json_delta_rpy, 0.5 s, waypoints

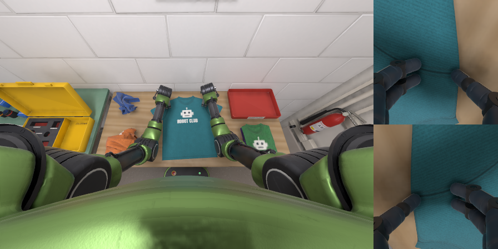R 648 -141 18, 0 0 -100, -97 24 0, 39, tips 0 -29 145, 12 27 147, -12 28 147. L 630 152 19, 0 0 -100, 95 30 0, 39, tips 0 29 146, 12 -27 147, -12 -27 147. Base. Head 0 66. Camera 94 0 839, 40 0 -92, 0 -100 0

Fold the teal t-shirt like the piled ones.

{"right": {"position": {"x": -0.4, "y": 0.0, "z": -2.2}, "grip": 0.27, "thumb": {"thumb_x": 0.0, "thumb_y": 4.0, "thumb_z": 0.0}, "index": {"index_x": 0.0, "index_y": -4.1, "index_z": -0.3}, "middle": {"middle_x": 0.0, "middle_y": -4.0, "middle_z": -0.3}}, "left": {"position": {"x": -0.3, "y": 0.0, "z": -3.7}, "grip": 0.27, "thumb": {"thumb_x": 0.0, "thumb_y": -5.0, "thumb_z": -1.0}, "index": {"index_x": 0.0, "index_y": 2.9, "index_z": -0.4}, "middle": {"middle_x": 0.0, "middle_y": 2.9, "middle_z": -0.4}}, "base": {"forward": -0.1, "left": 0.0, "turn_left": 0.0}}
